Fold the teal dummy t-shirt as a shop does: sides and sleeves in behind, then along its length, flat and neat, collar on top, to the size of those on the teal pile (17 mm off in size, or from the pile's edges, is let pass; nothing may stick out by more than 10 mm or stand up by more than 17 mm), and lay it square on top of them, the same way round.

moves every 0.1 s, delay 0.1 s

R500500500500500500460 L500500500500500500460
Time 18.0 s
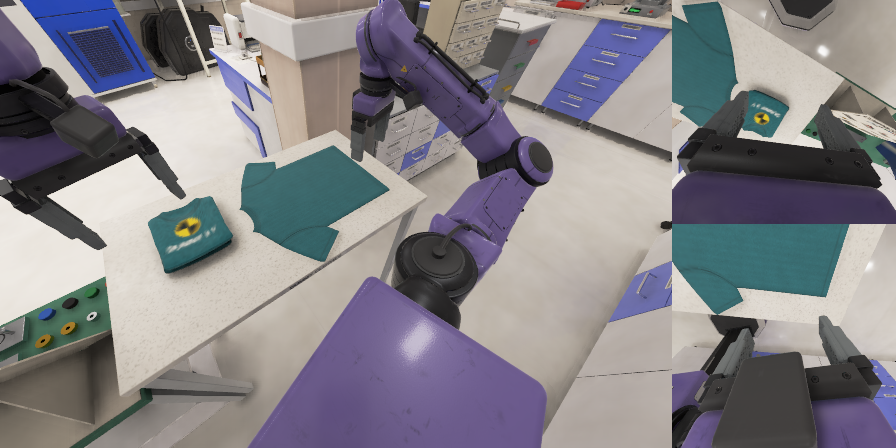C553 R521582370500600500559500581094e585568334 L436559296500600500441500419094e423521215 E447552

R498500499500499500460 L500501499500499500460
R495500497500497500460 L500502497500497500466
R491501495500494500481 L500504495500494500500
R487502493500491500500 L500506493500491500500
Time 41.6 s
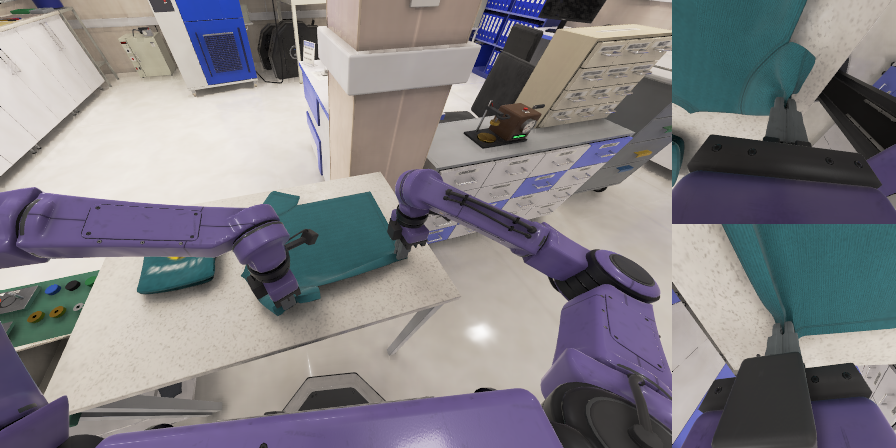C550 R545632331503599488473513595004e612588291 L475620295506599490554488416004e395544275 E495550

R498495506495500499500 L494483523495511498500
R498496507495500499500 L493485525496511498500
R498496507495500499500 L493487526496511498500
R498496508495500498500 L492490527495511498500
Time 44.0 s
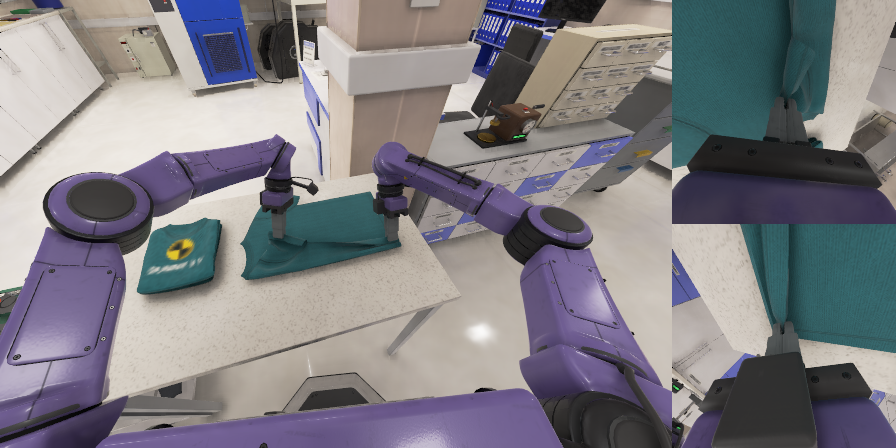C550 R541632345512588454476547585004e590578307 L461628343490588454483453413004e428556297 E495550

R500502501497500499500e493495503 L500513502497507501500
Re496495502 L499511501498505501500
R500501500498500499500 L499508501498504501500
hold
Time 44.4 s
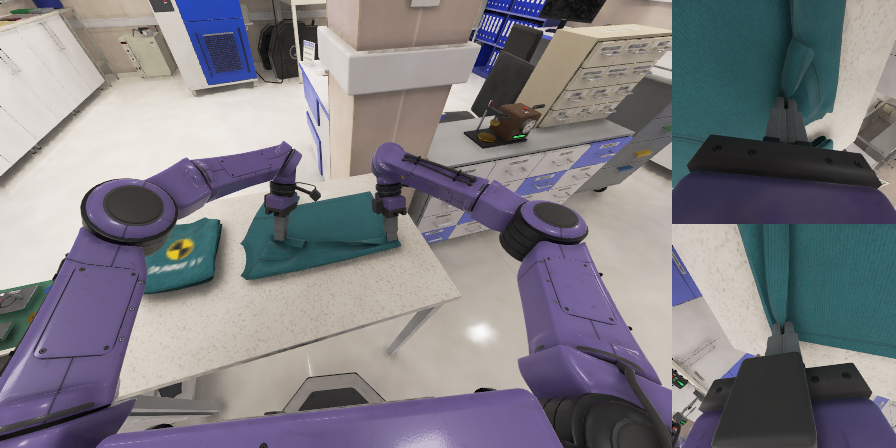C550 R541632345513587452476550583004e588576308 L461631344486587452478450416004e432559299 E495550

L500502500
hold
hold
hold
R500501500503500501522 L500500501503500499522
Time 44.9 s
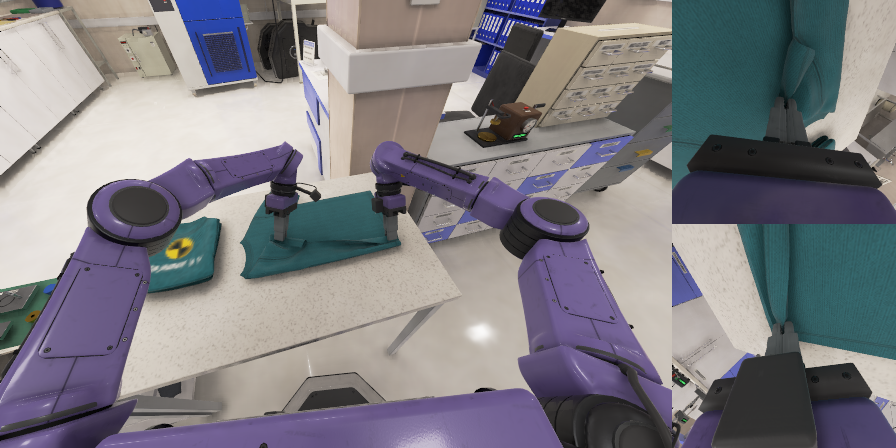C550 R541632345514586452476550583004e588575308 L461632344486586452477450417004e432560299 E495550

R500500501507500502500 L500500501507499498500
R500500502511500503500 L501500502512498497500
R499500502515500504500 L501500503515498496500
R499500503517500505500 L501500504517498495500
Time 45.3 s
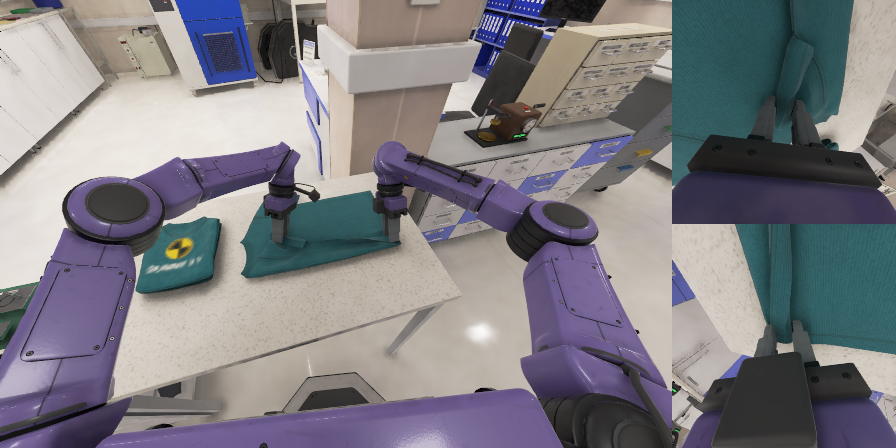C550 R541632345511592461475540588026e593577306 L461632344489592462477460411026e426557297 E495550

R499499503518500505500 L501499504517497495500
R499499503517500505500e521510488 L502499503518497495500
R499498504517500505500 L502499503517497495500
R499499503515500504500 L502499503515498495500
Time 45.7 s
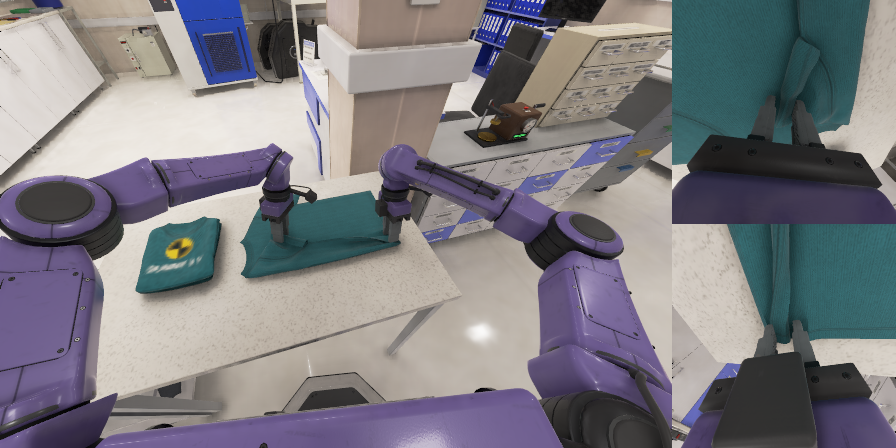C550 R541632347505598481473520594026e601579302 L462632346495598481478481404026e415554293 E495550

R500500502512500503500 L501500502512498496500
R499500501507500502500
hold
hold
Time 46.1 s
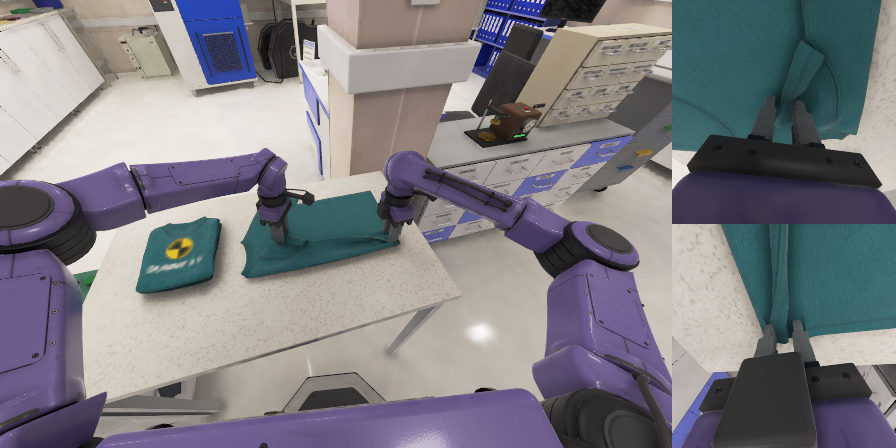C550 R541632347502600492473509596026e605581299 L462632346498600492479492403026e410553290 E495550

hold
hold
R500500501501500500500 L501500501501500500500
R499500503 L501500502502501500500
R499500505502500501500 L502500504503501499500
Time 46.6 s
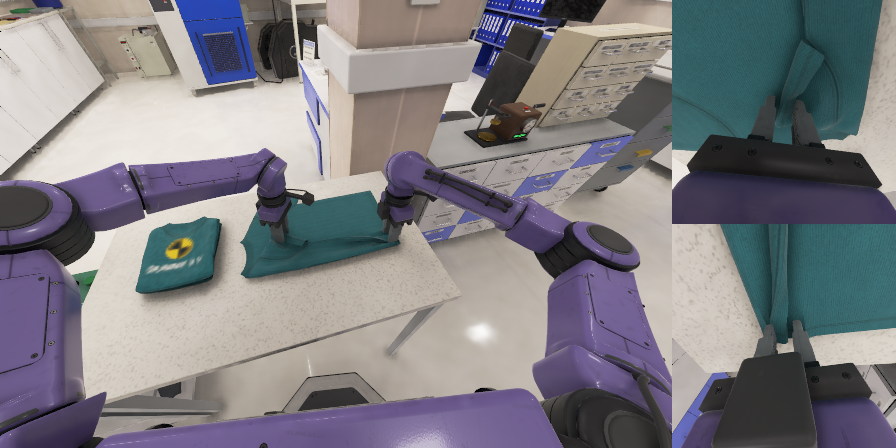C550 R541632347502600492473508596026e605581299 L462632346498600492479492402026e410554290 E495550

R498501507503500501500 L502501506503502499500
R497501509504500501500 L503501507504502499500
R497501510505500501500 L504501508504502499500
R497501511505500501500 L504501509504502499500
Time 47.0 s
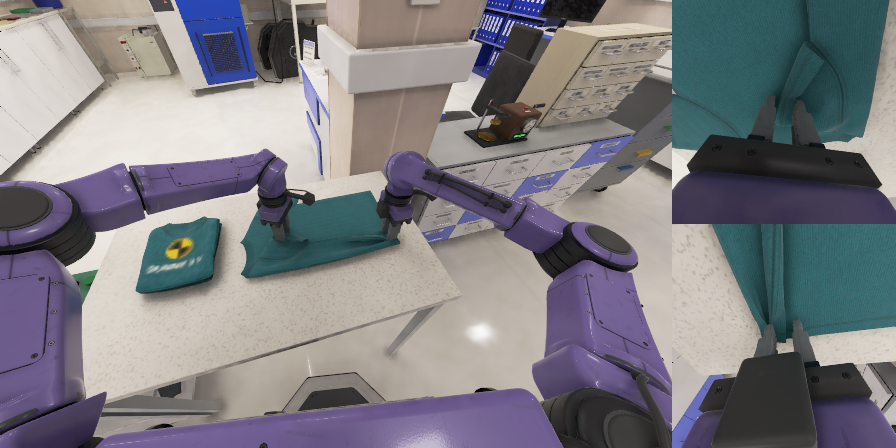C550 R540632349501600495473505596026e604581299 L463632348499600495477495403026e409554290 E495550

R497501511504500501500 L504501510504501499500
R496500512e493505504 L505500511
R495500512 L505500511
R495501512 L505500512
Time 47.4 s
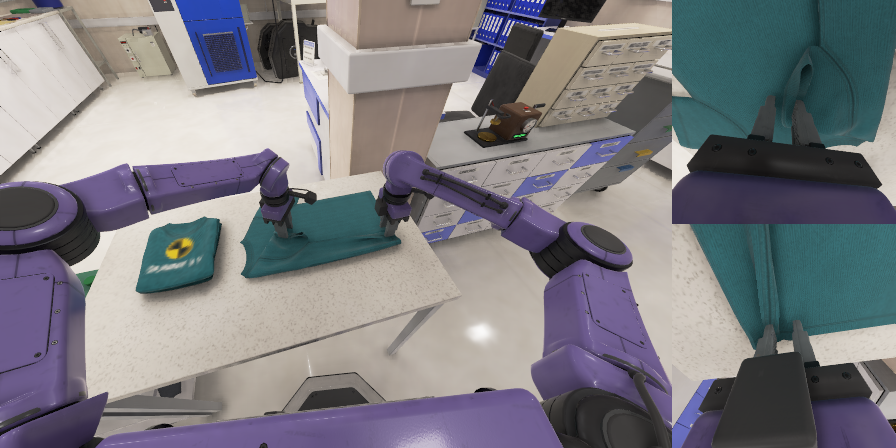C550 R539632353500600500473501596026e603582300 L464632351500600500476500403026e410555291 E495550

R496501512 L505501513
R496501512 L505500513
R496500512 L506500513
R496500510 L505500511
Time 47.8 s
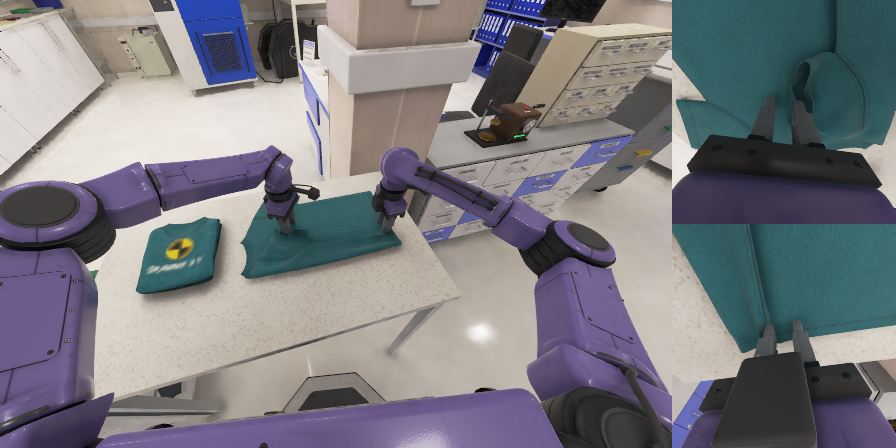C550 R537633358500600500473501596026e599583302 L466633356500600500476500403026e415556294 E495550

R497500508 L504500508
L502500505
hold
hold
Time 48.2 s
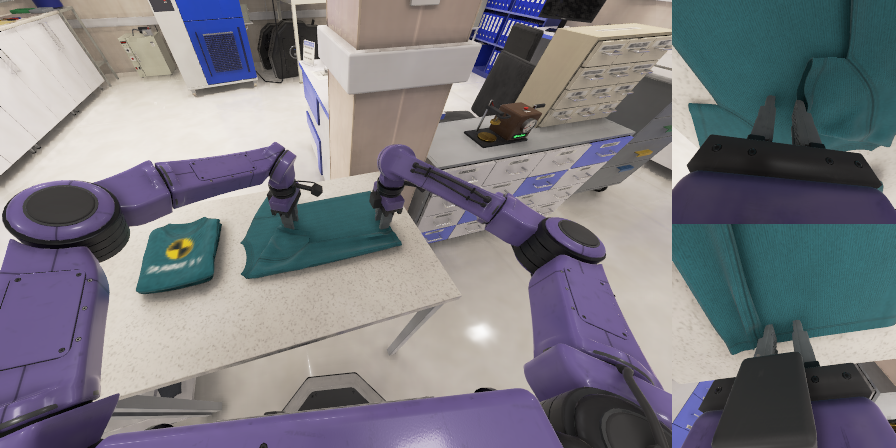C550 R536633360500600500473500596026e597583303 L467633359500600500476500403026e417557295 E495550

hold
R500496501500500501506 L500496502500501500506
R500492502 L500491505
R499485503 L500485508
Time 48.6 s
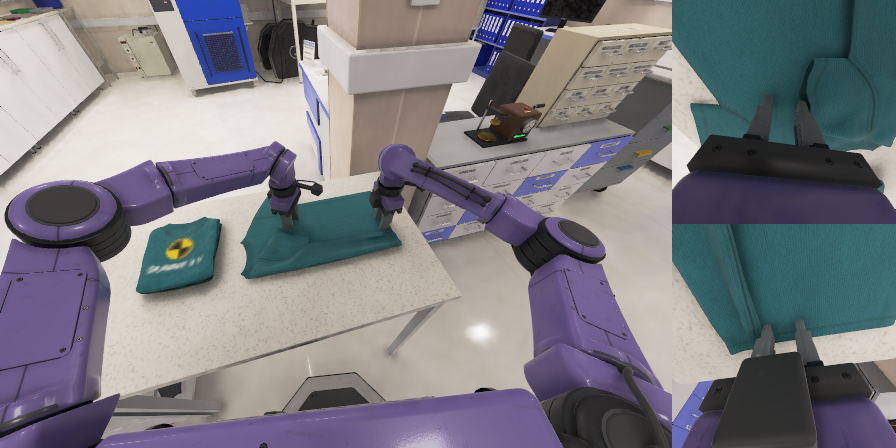C550 R536632361500600500473500596032e597582303 L468632360500600500475500403032e418557295 E495550

R498480504501499500500 L499480509
R497476505e494492504 L497477510
R497475505 L494475509500501500500
R496474505 L491474508
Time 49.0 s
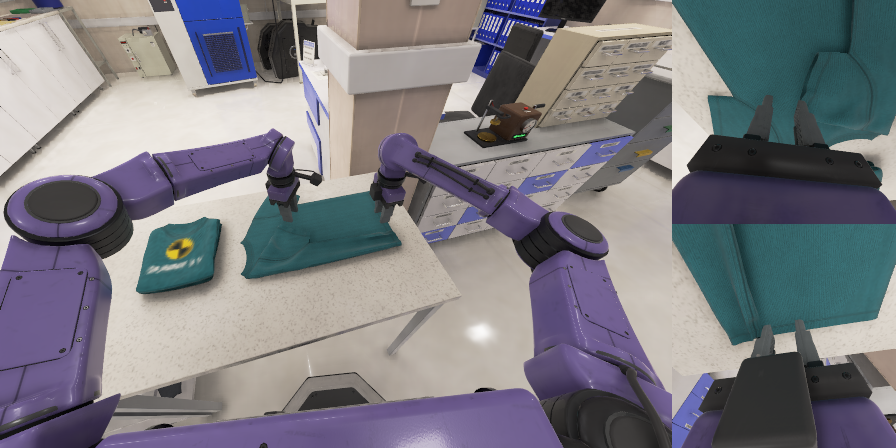C550 R535625362500600500472499596032e596580304 L467625363500600500475500403032e420554295 E495550

R495474506 L489475507
R494475505 L486475506500501500500
R493475505 L484475504
R493476505 L482476503500501500500
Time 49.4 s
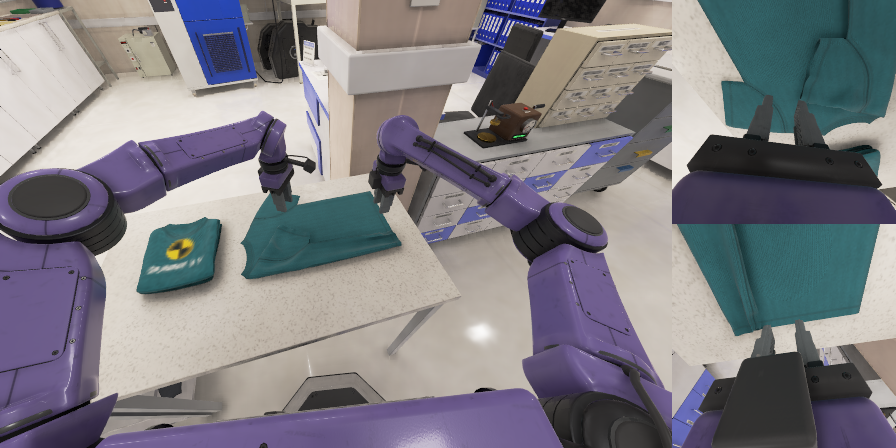C550 R534616364500600501472499596032e593575306 L462616365500600500474500404032e419551293 E495550

R492477505 L481478501500501501500
R494480504e490492504 L483481500
R495485503 L486486499500501500500
R497492502 L492492499
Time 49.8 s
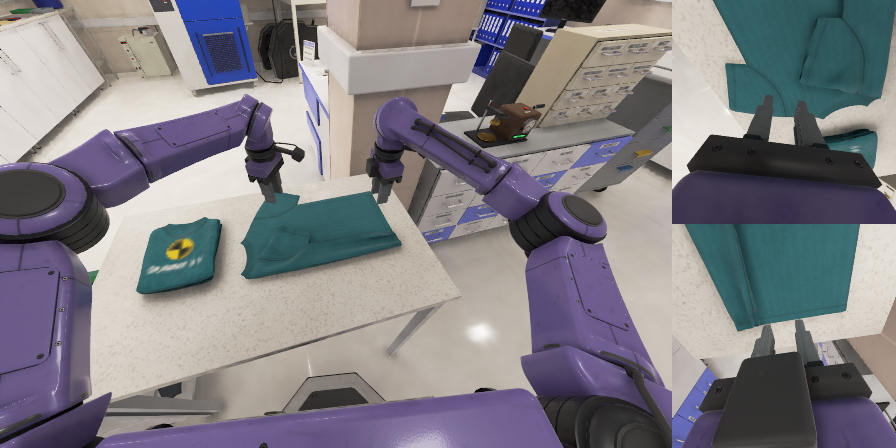C550 R531609366500600501472499596032e590571307 L457609365500600500473500404032e417548291 E495550

L496496499
R499499500
hold
L500500500
hold
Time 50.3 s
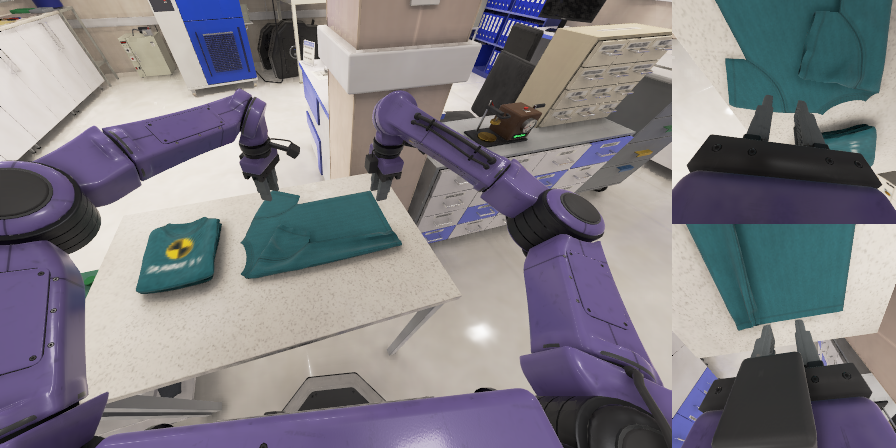C550 R531608366500600501472499596032e589571307 L455608365500600500472500404032e416547291 E495550

B504500500
B517500501
B533500501
B545500500
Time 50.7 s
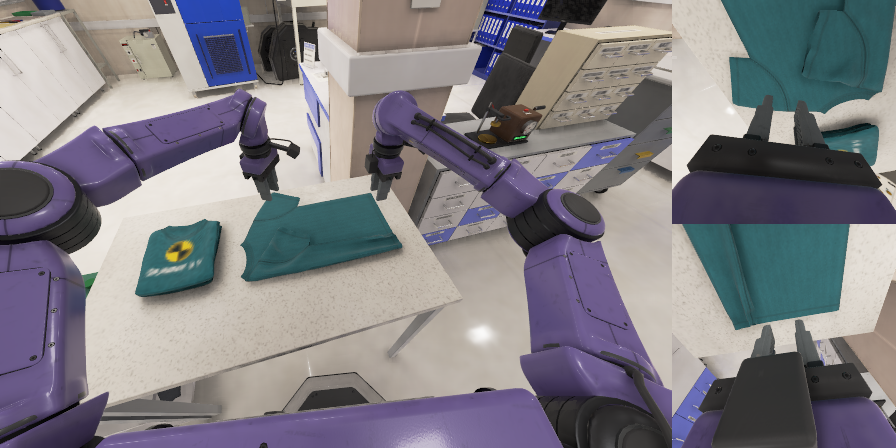C550 R531607366499600501472498596032e589571309 L455607366500600501472501404032e416547293 E495550

R500504505 B548500500
B543500500
B531500500
B514500500
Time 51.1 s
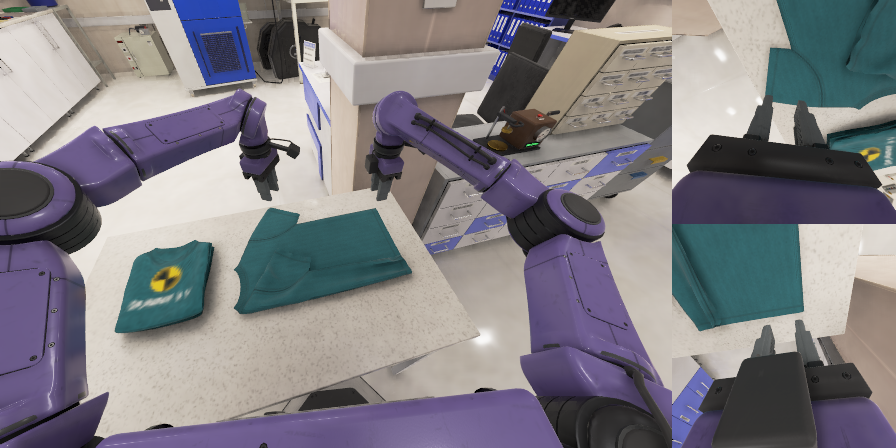C551 R531608365500600500472500596032e589570306 L455609365500600500472500404032e416547289 E495550

hold
hold
hold
hold
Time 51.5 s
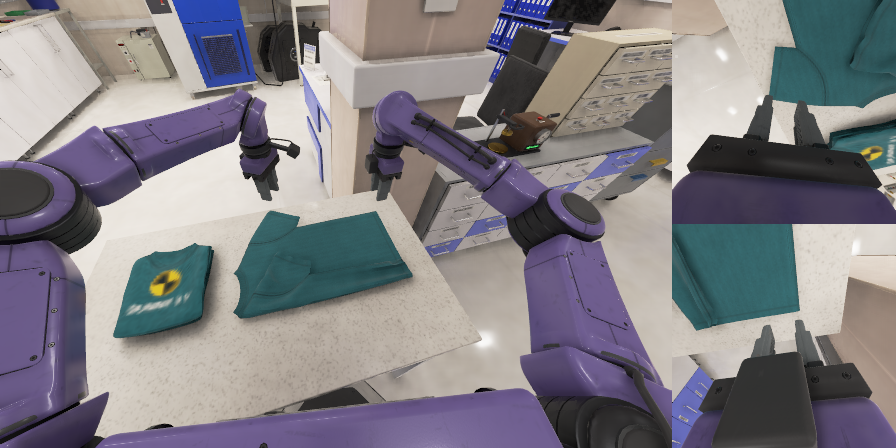C550 R531608366500600501472499596032e589571308 L455608365500600500472500404032e416547291 E495550

hold
hold
hold
hold
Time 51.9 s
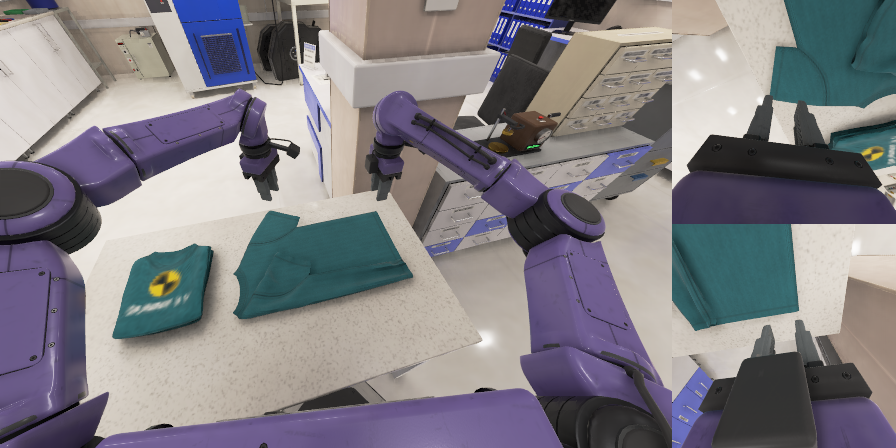C550 R531608366500600501472499596032e589571307 L455608365500600500472500404032e416547291 E495550

hold
R500504502 L499504501
R500508502 L498508501
R499515504 L496515503
